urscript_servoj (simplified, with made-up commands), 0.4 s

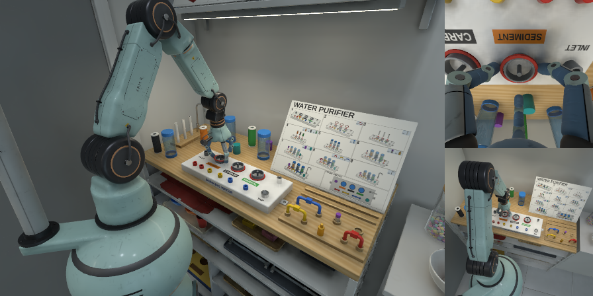R joints 44 25 120 11 23 -64, 311 -316 58, 9 -9 -99, 98 20 7, 70, tips 0 -42 147, 35 21 146, -40 23 147. Torso joints 294. Base. Camera -599 -226 591, 87 -9 -48, -13 -99 -5
servoj([0.7691, 0.4361, 2.0974, 0.1874, 0.4043, -1.1234])
rq_move(129)
set_thumb([0.000, -0.042, 0.147])
set_index([0.035, 0.021, 0.146])
set_middle([-0.040, 0.023, 0.147])
set_torso([0.294])
set_base([0.000, 0.000, 0.0000])

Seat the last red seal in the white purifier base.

servoj([0.7629, 0.4137, 2.1595, 0.2294, 0.2846, -1.1603])
rq_move(133)
set_thumb([0.000, -0.041, 0.146])
set_index([0.034, 0.020, 0.146])
set_torso([0.293])
set_base([0.000, 0.000, 0.0001])
